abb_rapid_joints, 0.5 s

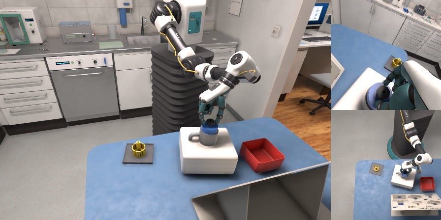R joints 49 -3 61 -44 -111 108, 574 -329 194, 23 -12 -97, -45 -89 0, 21, tips 15 22 125, 15 71 125, 6 43 74, -10 40 66, -21 39 59. Torso joints 452. Base. Camera 969 -798 623, -69 47 -55, 55 83 2
MoveAbsJ [48.6,-2.6,61.0,-44.0,-110.5,108.0], vmax, fine, tool0;
g_MoveTo 20.5;
Set_thumb [14.8,21.8,124.6];
Set_index [15.4,71.4,125.2];
Set_middle [6.4,43.2,74.4];
Set_ring [-9.6,40.3,65.7];
Set_little [-21.2,38.6,59.2];
Set_torso [452.0];
Set_base [0.0,0.0,0.0];

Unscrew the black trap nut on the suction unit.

MoveAbsJ [48.9,-2.6,60.4,-43.9,-110.3,108.1], vmax, fine, tool0;
g_MoveTo 20.6;
Set_thumb [15.0,22.0,124.6];
Set_index [15.0,71.4,125.2];
Set_middle [6.4,43.6,74.1];
Set_ring [-9.6,40.3,65.5];
Set_little [-21.0,38.6,59.1];
Set_base [-0.1,-0.1,0.0];
